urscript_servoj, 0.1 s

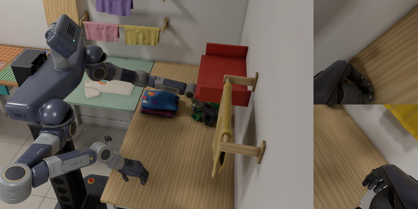R joints 86 99 -103 133 64 -43 39, 369 -230 952, 0 0 -100, 94 35 0, 46, tips 15 17 124, 21 77 126, 4 78 125, -13 78 122, -28 80 109. L joints 39 59 -68 53 48 -50 7, 676 303 816, 1 0 -100, -100 5 -1, 0, tips 16 -35 125, 22 -49 125, 8 -49 127, -13 -47 122, -28 -49 109. Torso joints 568. Base. Camera 591 -945 1982, -13 75 -64, 99 17 0
servoj([1.5024, 1.7282, -1.8008, 2.3287, 1.1166, -0.7427, 0.6868]) # right
rq_move(133) # right
set_thumb([0.015, 0.017, 0.124]) # right
set_index([0.021, 0.077, 0.126]) # right
set_middle([0.004, 0.078, 0.125]) # right
set_ring([-0.013, 0.078, 0.122]) # right
set_little([-0.028, 0.080, 0.109]) # right
servoj([0.6807, 1.0307, -1.1856, 0.9196, 0.8386, -0.8640, 0.1272]) # left
rq_move(255) # left
set_thumb([0.016, -0.035, 0.125]) # left
set_index([0.022, -0.049, 0.125]) # left
set_middle([0.008, -0.049, 0.127]) # left
set_ring([-0.013, -0.047, 0.122]) # left
set_little([-0.028, -0.049, 0.109]) # left
set_torso([0.568])
set_base([0.000, 0.000, 0.0000])

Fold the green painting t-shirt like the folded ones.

servoj([1.5011, 1.7286, -1.8002, 2.3282, 1.1175, -0.7432, 0.6871]) # right
set_thumb([0.015, 0.016, 0.124]) # right
set_index([0.021, 0.078, 0.126]) # right
servoj([0.6846, 1.0236, -1.1884, 0.9243, 0.8367, -0.8662, 0.1302]) # left
set_thumb([0.020, -0.072, 0.108]) # left
set_index([0.019, -0.031, 0.116]) # left
set_middle([0.005, -0.037, 0.120]) # left
set_little([-0.027, -0.050, 0.109]) # left
set_base([0.000, 0.000, 0.0001])
